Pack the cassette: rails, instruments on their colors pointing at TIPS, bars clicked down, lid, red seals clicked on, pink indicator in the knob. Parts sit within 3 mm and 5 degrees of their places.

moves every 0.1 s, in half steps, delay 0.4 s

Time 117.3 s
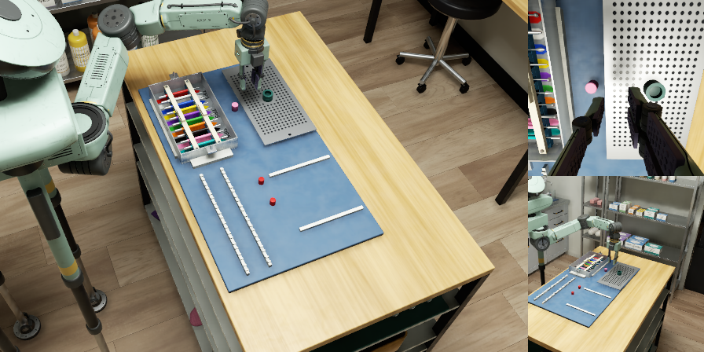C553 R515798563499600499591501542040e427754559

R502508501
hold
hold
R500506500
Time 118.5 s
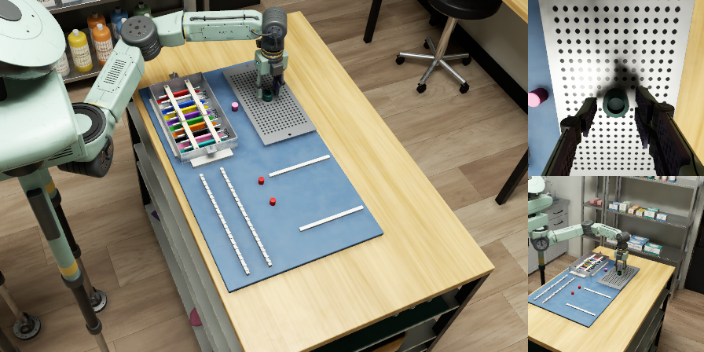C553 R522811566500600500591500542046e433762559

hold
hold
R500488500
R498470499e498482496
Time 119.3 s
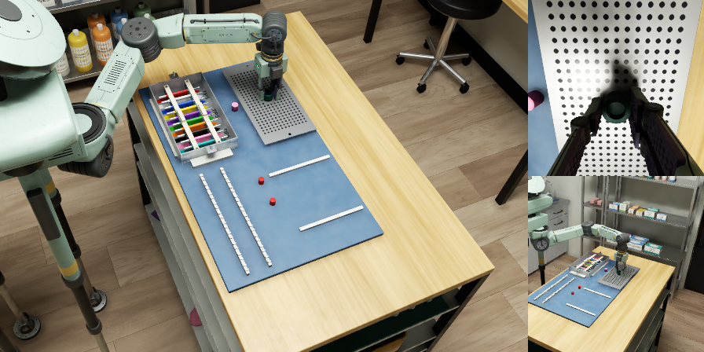C553 R522811566500600500591500542030e433761559

R405460461e409476508
R395480454e399488508
R392498452e399498506
R394502453e398500500
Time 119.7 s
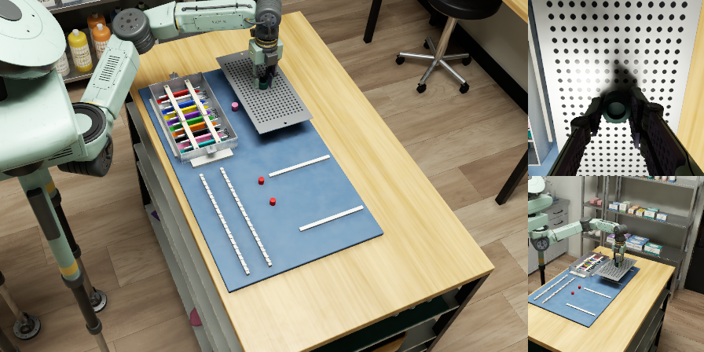C553 R513795562500600501591500542030e425753559

R389506453e397504494
R391506454e399504488
R399512457499500502500e407512487
R411516460e418516485
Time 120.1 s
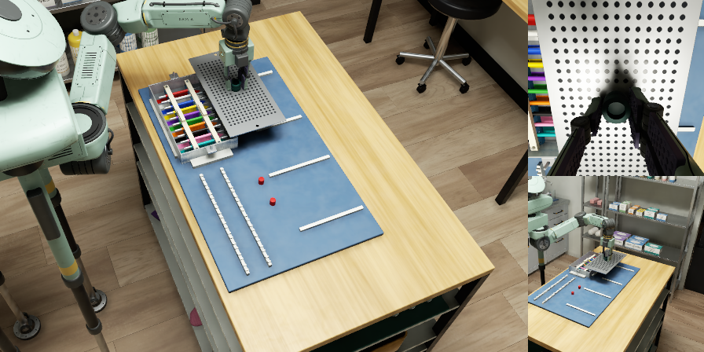C553 R492793553500600501591499542030e404751560

R437520471e442518489
R464520485e468512493
R486512495499500502500
hold
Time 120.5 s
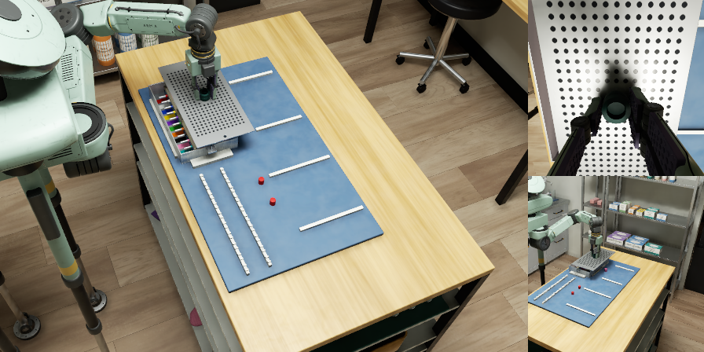C553 R471796544500600501591499542030e384754557

hold
hold
R501504498
R501510498
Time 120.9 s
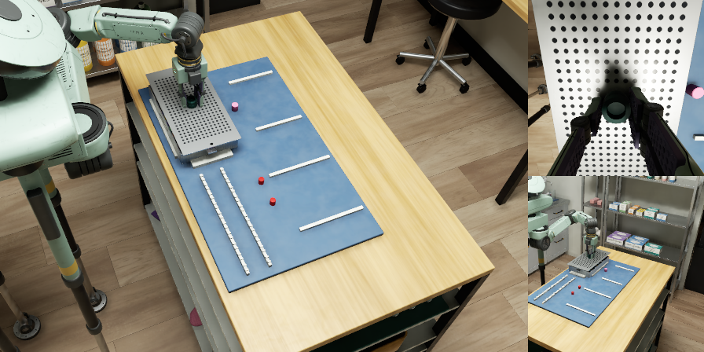C553 R467799542499600501591500542030e380755556

R500514500
R499516502
R500516500
R500514500
R500508500
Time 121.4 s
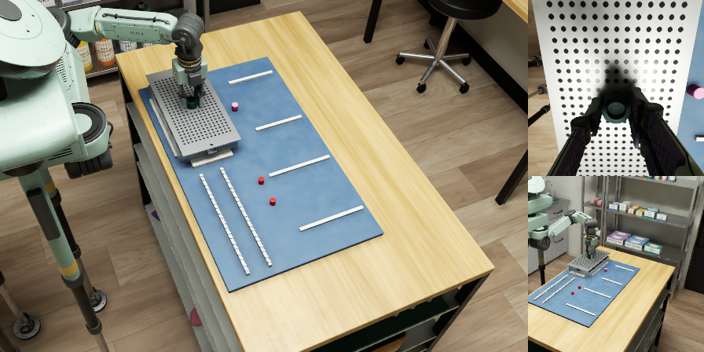C553 R467800542499600501591500542030e380756557

hold
hold
R500502500500500500511
hold
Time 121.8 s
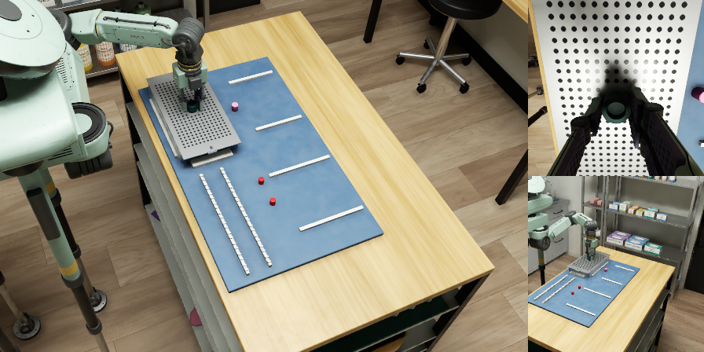C553 R467804542500600501591500542030e379758557

hold
hold
hold
hold
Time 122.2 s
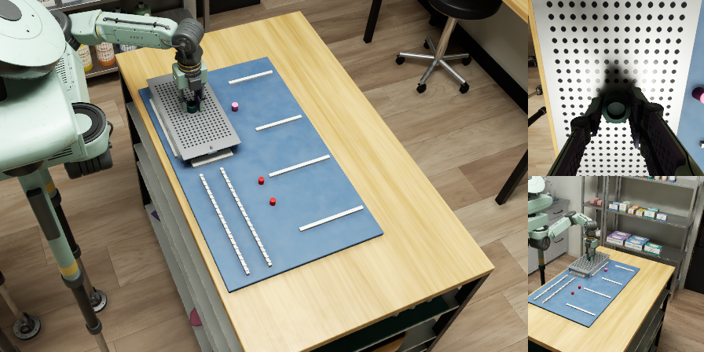C553 R467804542500600501591500542038e379758557

R498486499
R502470497
R514450483e522464496
R529440464e541452497
R547444443e563448500
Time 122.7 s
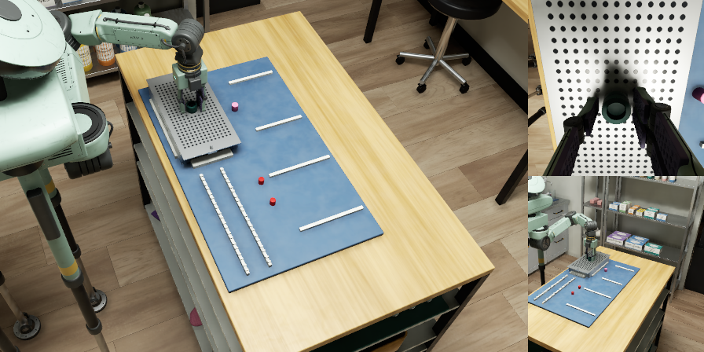C553 R467803542500600500591500542041e379758557

R562460424e584452502
R571480415e595456500
R573492412500500500487e598460495
R574498410e609484500
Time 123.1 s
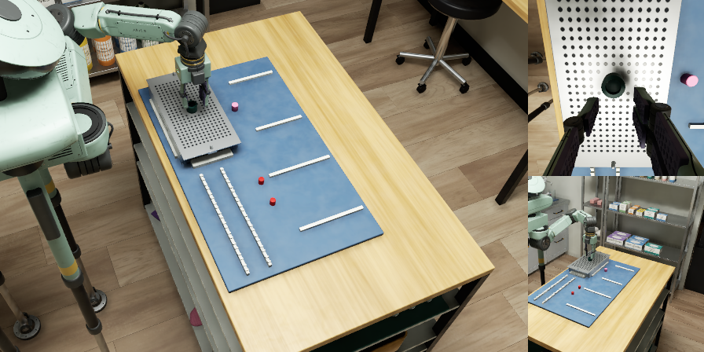C553 R472792535500600501591500542041e387750557

R574502410498500499500e616502500
R573506412e617506493
R574508410e623516488
R574510410e620514478
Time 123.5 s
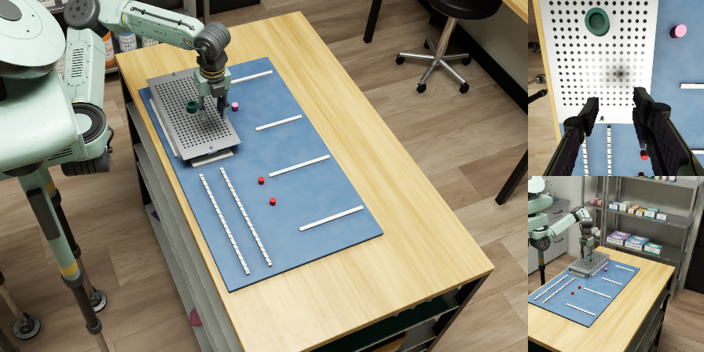C553 R487789517499600501591500542036e407742556

R573514412e608502467
R573518412e600492457
R572524414e603514457
R570534417e604536458
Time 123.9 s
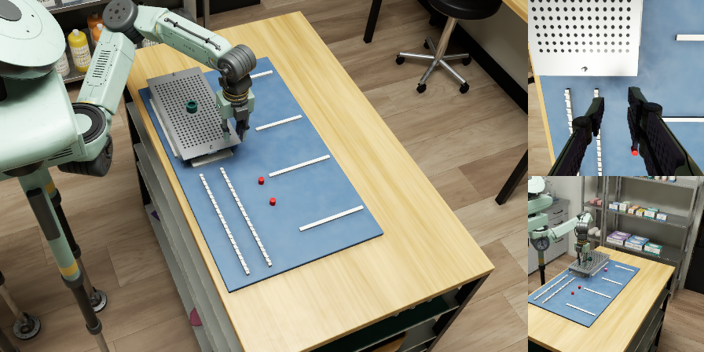C553 R502791499499600501591501542028e432744554

R567546420e594536456
R555558434
R541564451
R524556473
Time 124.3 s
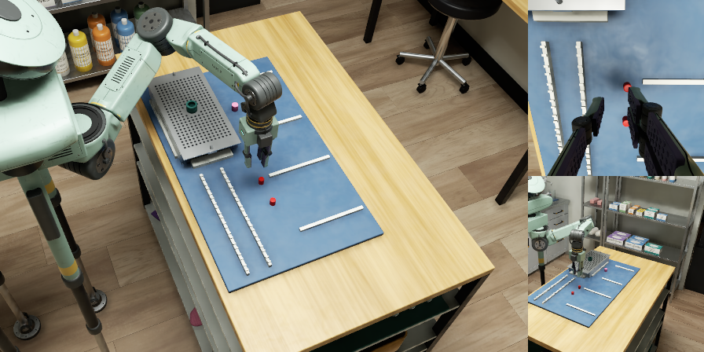C553 R516796481499600500591501542028e454747545

R510540490
R501520498
hold
hold
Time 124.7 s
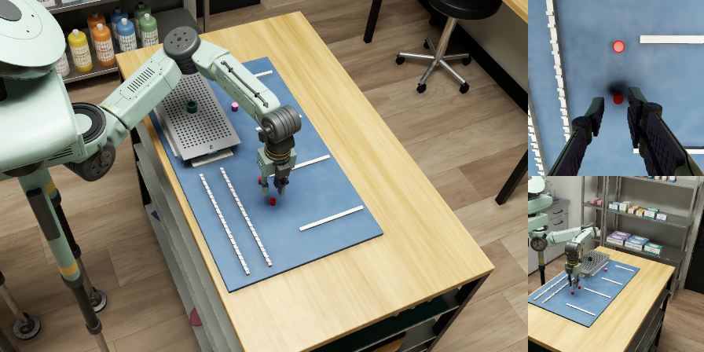C553 R526808470499600501591501542028e467753538

hold
R502508501
R502518501
R500524500e498502503
R500520500500500500471e498502503
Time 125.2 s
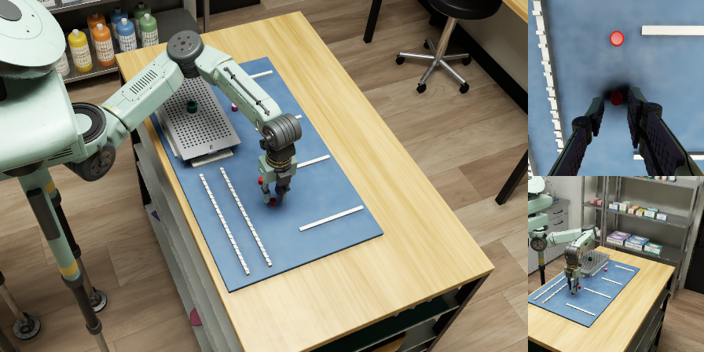C553 R526810470499600500591500542028e467754538

R499512502
R500510500
hold
hold
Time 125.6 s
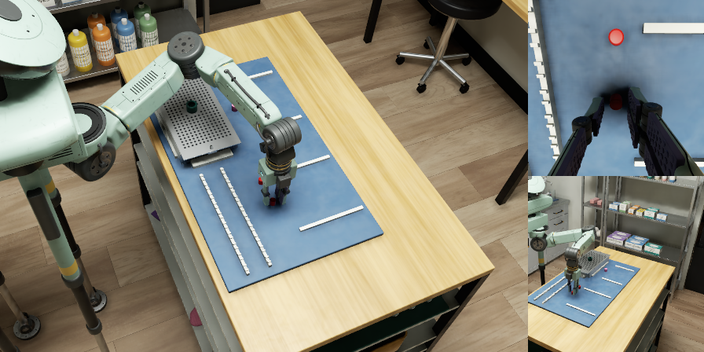C553 R526814470499600500591500542025e467755538

R502488501
R500470500
R498442503
R490420508e484462499
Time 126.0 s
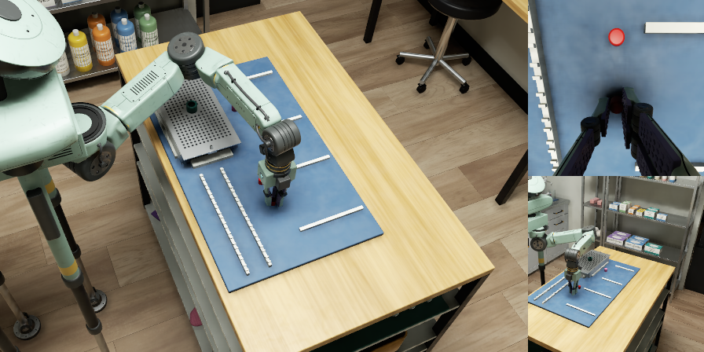C553 R526815470499600500591500542014e467756538

R472412522e465458512
R454420539500500500500e446460526
R431452557
R419482568
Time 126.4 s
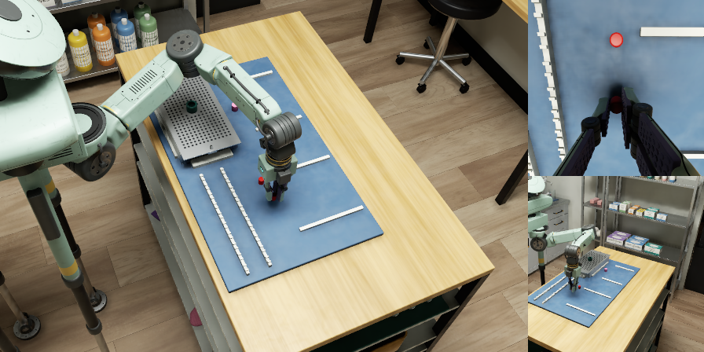C553 R524802471500600500591500542013e466752538

R412500575e404512562
R409504576e397516558
R409506576e392520551
R413508573e393528545
